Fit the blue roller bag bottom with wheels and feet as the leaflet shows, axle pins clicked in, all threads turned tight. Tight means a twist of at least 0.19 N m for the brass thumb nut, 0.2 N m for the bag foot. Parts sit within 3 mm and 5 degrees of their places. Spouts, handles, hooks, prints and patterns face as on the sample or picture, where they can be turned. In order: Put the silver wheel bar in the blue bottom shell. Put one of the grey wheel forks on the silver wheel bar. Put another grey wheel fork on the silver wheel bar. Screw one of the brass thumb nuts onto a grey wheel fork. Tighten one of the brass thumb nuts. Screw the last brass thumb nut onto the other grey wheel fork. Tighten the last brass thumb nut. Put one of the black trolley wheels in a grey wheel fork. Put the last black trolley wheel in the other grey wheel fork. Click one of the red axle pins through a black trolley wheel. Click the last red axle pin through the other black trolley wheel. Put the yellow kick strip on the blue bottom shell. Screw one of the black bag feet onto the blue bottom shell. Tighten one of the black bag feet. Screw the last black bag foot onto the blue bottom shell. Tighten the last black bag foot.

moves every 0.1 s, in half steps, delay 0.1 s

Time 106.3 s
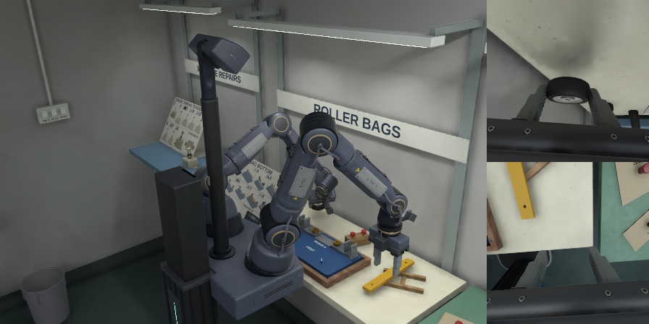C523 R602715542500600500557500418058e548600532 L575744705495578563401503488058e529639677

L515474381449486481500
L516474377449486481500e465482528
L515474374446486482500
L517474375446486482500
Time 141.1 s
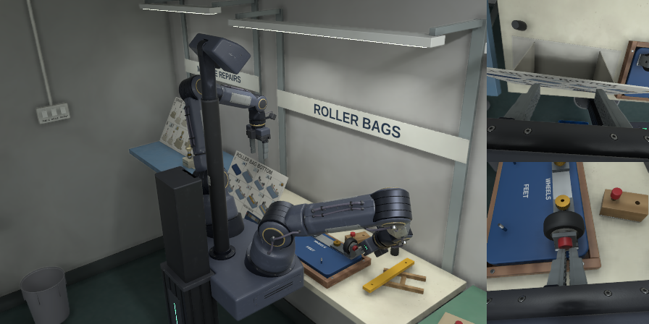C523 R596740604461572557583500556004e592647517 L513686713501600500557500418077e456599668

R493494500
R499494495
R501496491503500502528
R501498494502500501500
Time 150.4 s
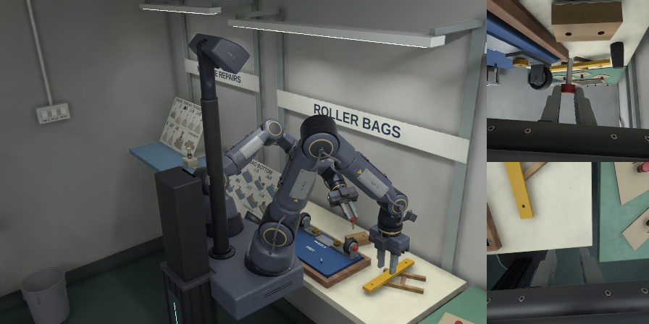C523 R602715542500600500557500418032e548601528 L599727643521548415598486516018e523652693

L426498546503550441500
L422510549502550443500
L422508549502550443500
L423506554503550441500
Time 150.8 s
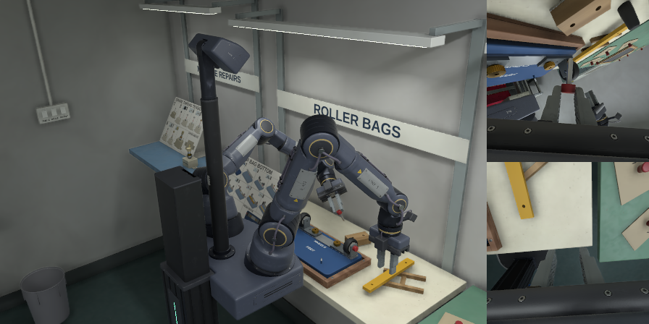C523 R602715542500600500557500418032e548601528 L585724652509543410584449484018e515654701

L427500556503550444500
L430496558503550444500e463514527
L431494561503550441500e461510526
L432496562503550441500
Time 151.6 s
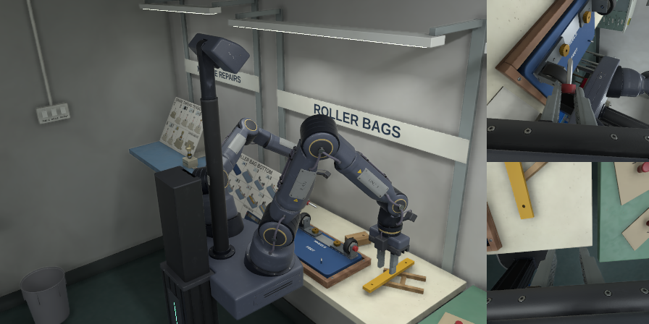C523 R602715542500600500557500418032e548601528 L556725676484551415495414449018e498657712

L431546514503550444500
L457556493502538454500
L484556481502526469500
L497538482
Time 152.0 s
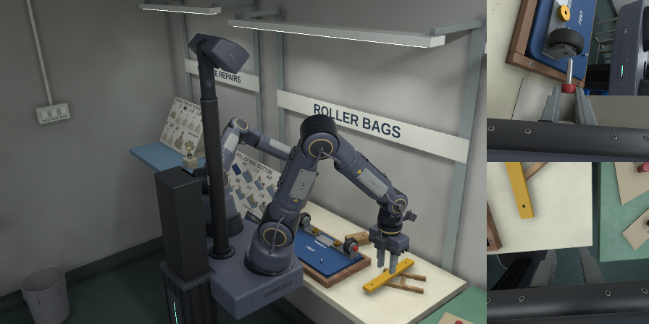C523 R602715542500600499557500418032e548601528 L543733679479559422449425457018e490658715

L499516490501504494500
hold
L498498499500500500500
hold
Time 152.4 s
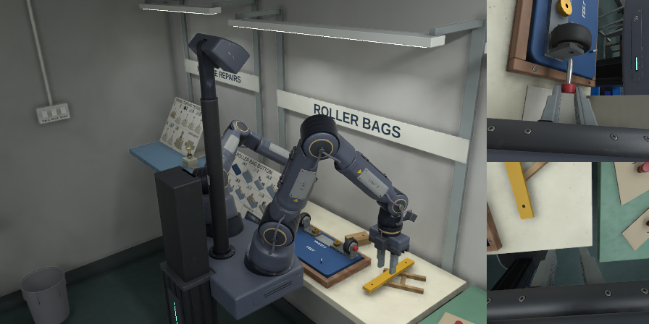C523 R602715542500600499557500418032e548601528 L543739677478561424442430460018e490660716

hold
L498498499
hold
L499498497
L501500494500498500500
L503500490
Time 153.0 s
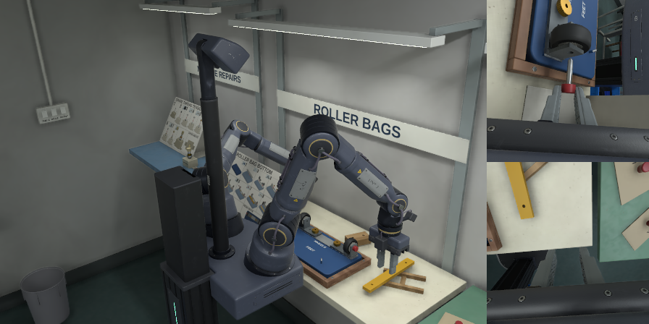C523 R602715542500600499557500418032e548601528 L543738677478561424442429460018e490660715

L504500489
L507498488
L508498486
L507498488
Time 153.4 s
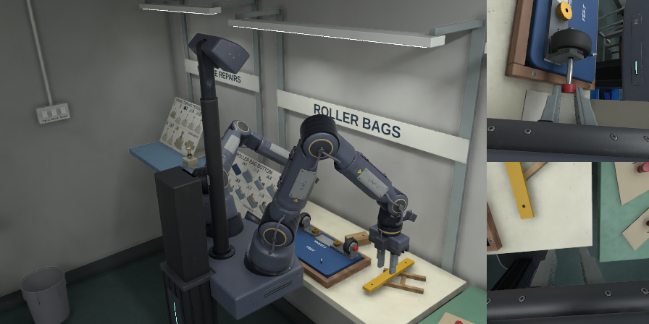C523 R602715542500600499557500418032e548601528 L544739675478561424442429459018e491660715

hold
hold
hold
L503498490
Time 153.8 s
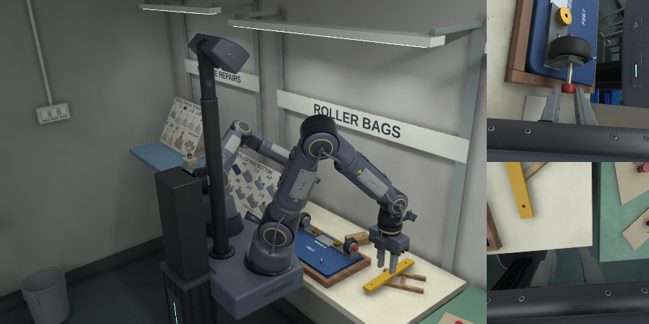C523 R602715542500600499557500418032e548601528 L546738674478561424442429459018e492660715

L510498480
L513498478
L513498478498500499500
L514498476
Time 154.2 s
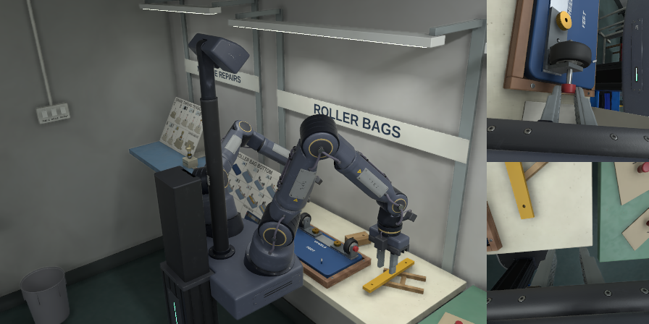C523 R602715542500600499557500418032e548601528 L547739671478561424442429459018e494660714

L515498474e510512499
L517500471
L521502466
L524502461
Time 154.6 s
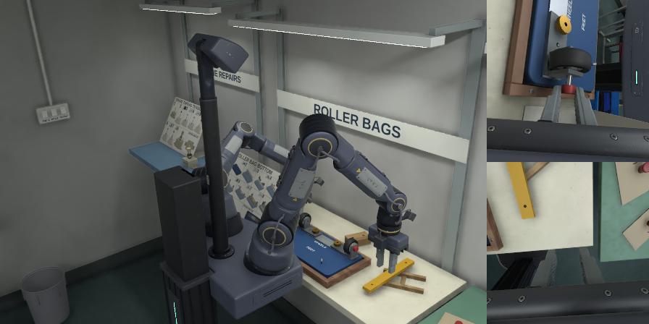C523 R601715543500600499557499418032e548601528 L549739669477561424442429460018e495661714

L523502462
R500500496
hold
L507500488
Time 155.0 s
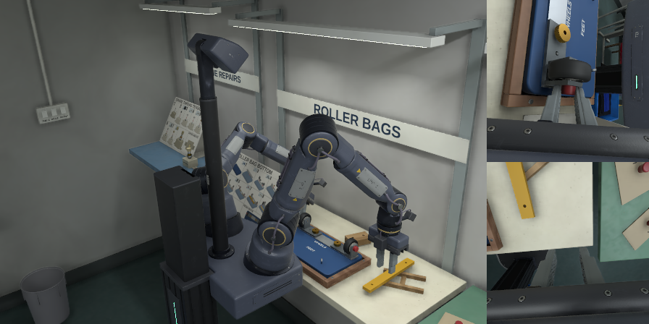C523 R601715543500600499557500418032e548601528 L550739667477561424442429460018e498662713

L500498496
L499498497
hold
hold
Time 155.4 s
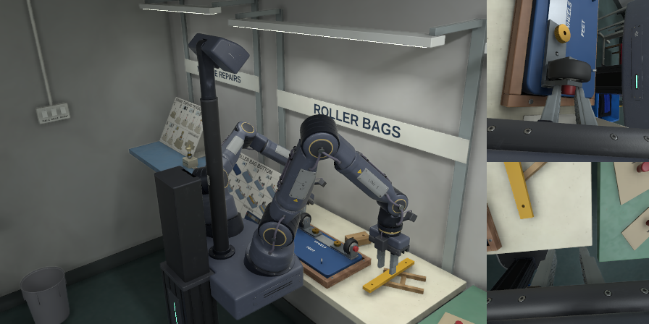C523 R602715542500600499557500418032e548601528 L550739667478561424442429460018e497662714

L500496500
L498496503
hold
hold
L496496502
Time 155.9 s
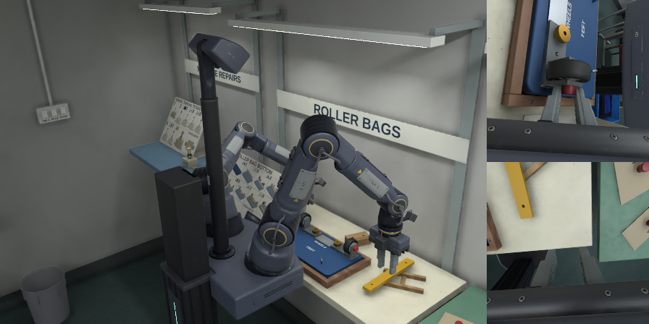C523 R602715542500600499557500418032e548601528 L550739667478561424442429460018e496662714

hold
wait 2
L499496497
L501496494500500500514
L502496492
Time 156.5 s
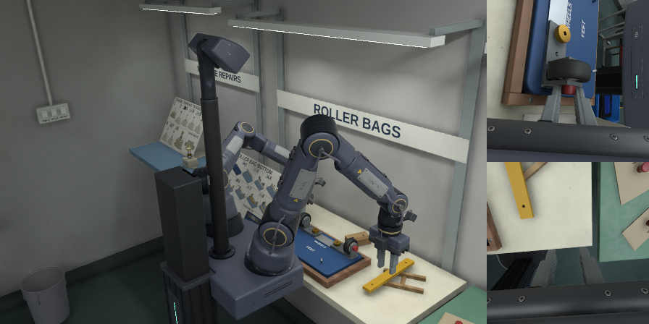C523 R602715542500600499557500418032e548601528 L550739667479561424442429459018e496661714

hold
hold
hold
hold
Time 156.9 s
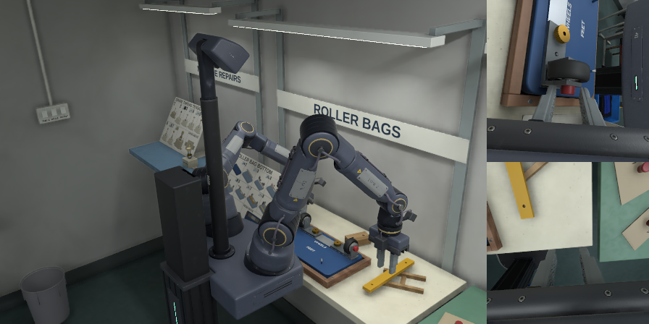C523 R602715542500600499557500418032e548601528 L550738667478561424442429459032e496661714

hold
hold
R505512519500498500521 L497488517
R511528544 L492472537500498500500
R518542564 L493450559510484503500
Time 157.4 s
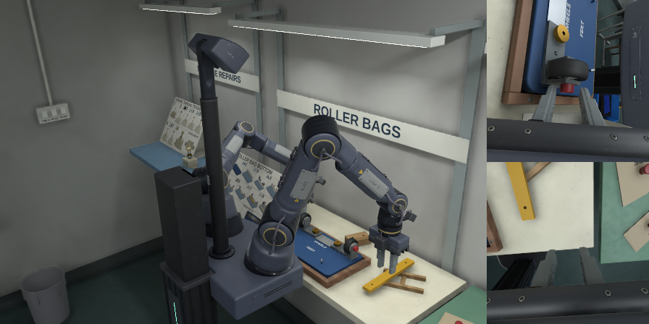C523 R602717545500600499557500418032e549601528 L550737669478561424442429459032e496661714

R520548575501498498500 L494432569521470508500
R522550581e581540509 L491412565531460511500
R522550581501498498500 L487402553533456515500
R523552579500498500500 L482396543533454515500
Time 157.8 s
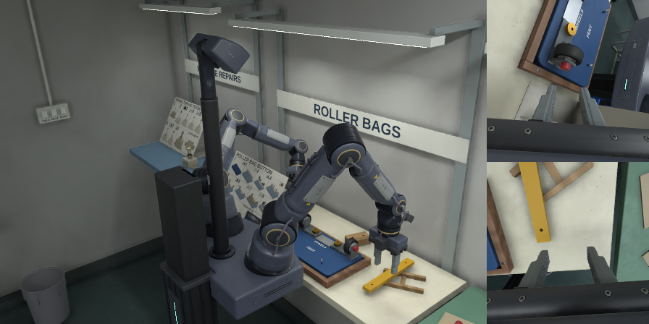C523 R607727560500600500558500419053e564608529 L549722682491572431458434437032e487647712

R523552579 L476396537533454515500
R523554579503498499500 L468394534534454513500
R520556572503496499500 L463394531534454513500
R513560552 L454396531533454515500
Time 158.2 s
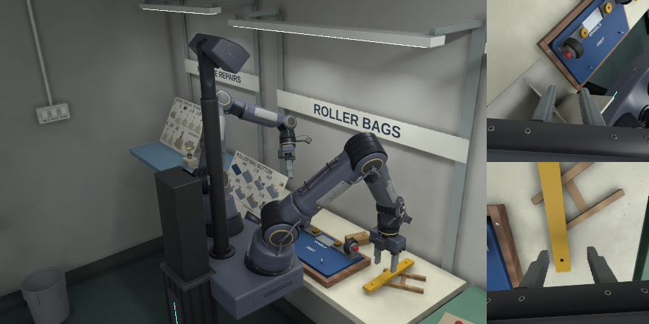C523 R612738577500600500560500420053e580617536 L544700690503586449489450414032e474623700

R507554527 L447404531533456515500
R503534511 L433416542533454515500
R499512502 L420436555533454515500
L412478569533454515500
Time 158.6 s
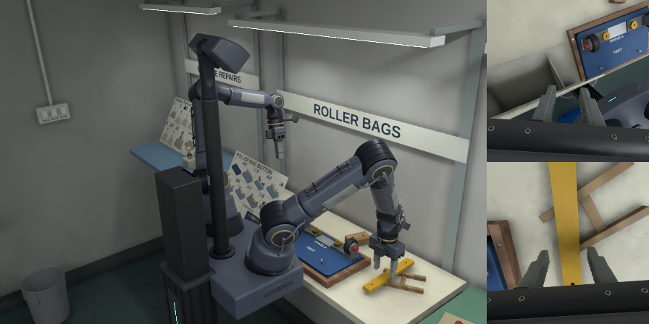C523 R614747582499600500560501420053e588625543 L532682698506596473524472407032e462606682

R498498499 L412514573533456515500
L421532569530460513500
L436530557524468510500
L462518533515482507500
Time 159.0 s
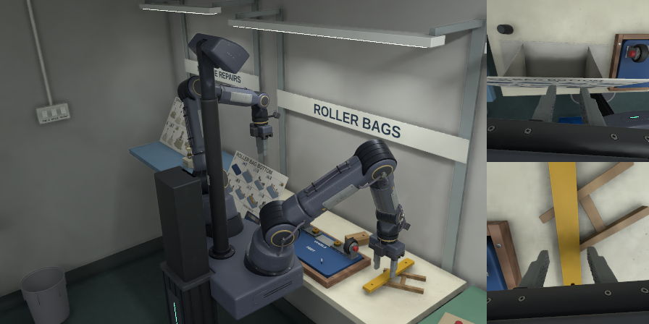C523 R614747582500600500560500420053e589625543 L517684710502600493550493414032e454601671

L483506513
hold
L498498499500500500500
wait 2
L499500497
hold
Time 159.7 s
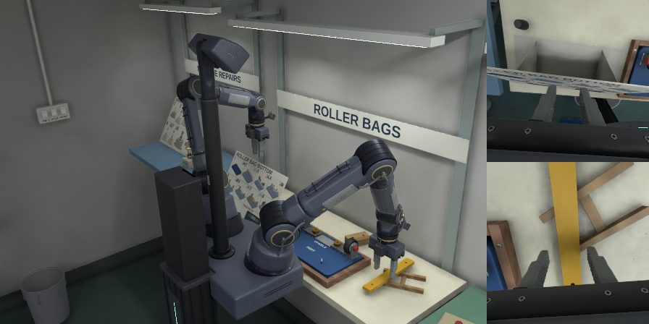C523 R614747582500600500560500420053e589625543 L512686715500600500557500418032e453601670

hold
hold
R499514497
R500528496
R500532496498500499500
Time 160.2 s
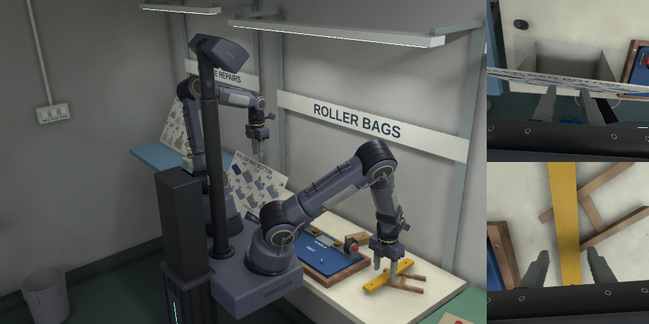C523 R614749582500600500560500420053e589626544 L512686715500600500557500418032e454601670

R501524498
hold
hold
R498498499
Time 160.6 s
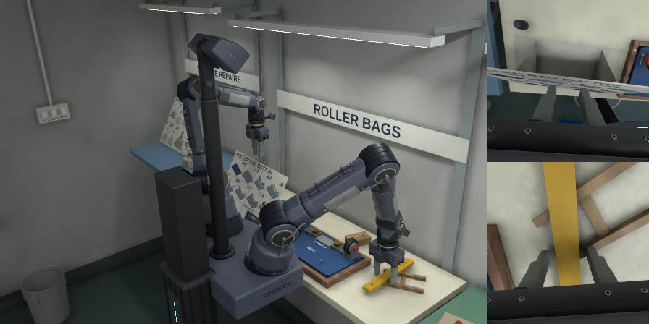C523 R614753582500600499560500420053e592629546 L512686715500600500557500418032e454601670

R498500499500500500466
hold
hold
hold
hold
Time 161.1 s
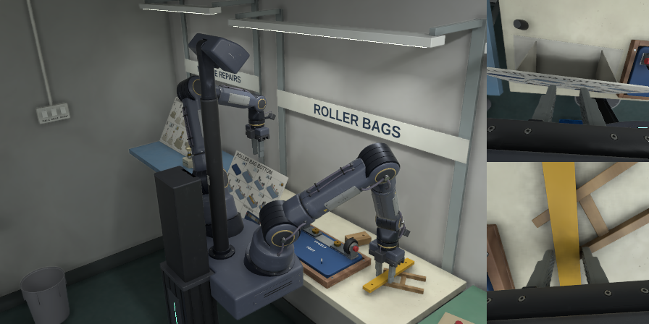C523 R614754582500600499560500420032e592629546 L512686715500600500557500418032e453601670

hold
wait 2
R498476499
R495452501501498498500
R484426507501482498500e463458473
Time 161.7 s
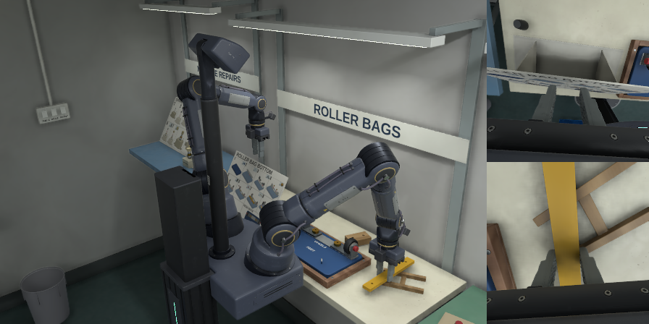C523 R614751582500600499560500420031e591628546 L512686715500600500557500418032e453601670

R467418515500466500500
R448414525500450500500
R430422535500442500500
R421432539500442500500
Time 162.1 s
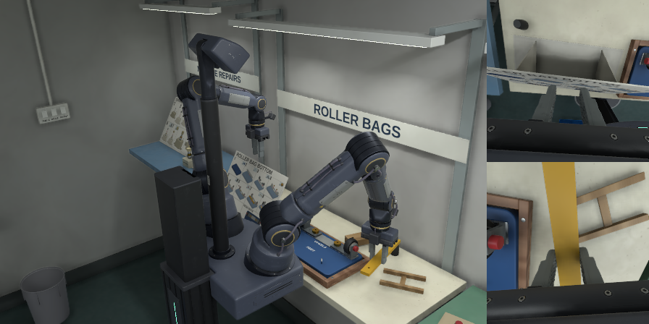C523 R606735586501600500579499439031e582619541 L512686715500600500557500418032e453601670

R416438543499440502500
R412454545499440502500
R405470550502438501500
R404490552502440501500
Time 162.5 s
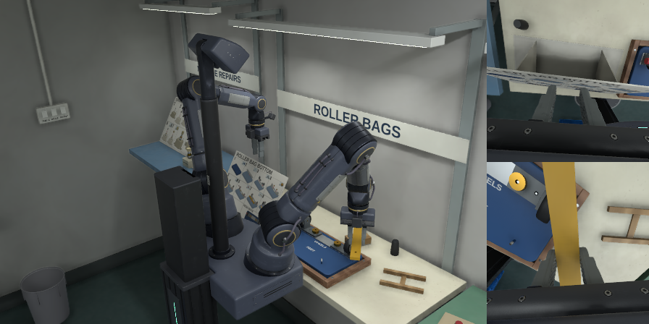C523 R589724595501600499597499477031e573611541 L512686715500600500557500418032e454601670

R404508552502440501500e519510539
R404522552500440500500e533520555
R405530550500440500500
R405536550500440500500
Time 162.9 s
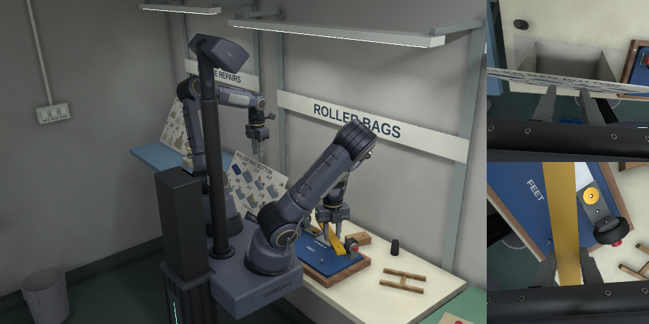C523 R570726605501600500598499520031e576612548 L512686715500600500557500418032e454601670

R411544547502442501500
R433552534502454501500
R458552519502470501500
R481534508502486501500
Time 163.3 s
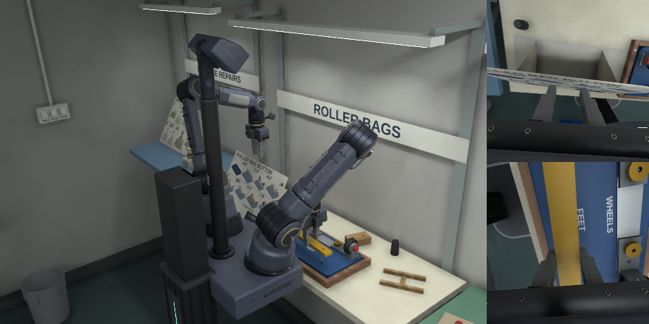C523 R554736614501600500584500554031e582619568 L512686715500600500557500418032e454601670

R494512499
R499500497500500500500
hold
hold
